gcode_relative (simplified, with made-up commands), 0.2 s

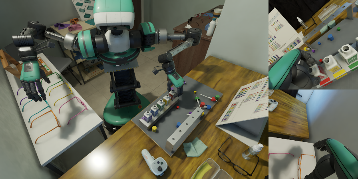R 444 -398 277, 0 0 -100, 100 0 0, 96, tips 15 -12 123, 21 106 124, 4 106 125, -13 107 122, -28 104 102. L 477 258 98, -2 -2 -100, -86 -51 3, 29, tips 15 -22 124, 24 -66 126, 7 -66 125, -10 -42 56, -22 -42 51. Base. Camera 987 -66 706, -70 12 -70, 22 97 -5

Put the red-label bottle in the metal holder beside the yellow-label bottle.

T2 G91 G1 X0.3 Y-0.5 Z-1.9 A0.0 B0.0 C0.0 S13.7
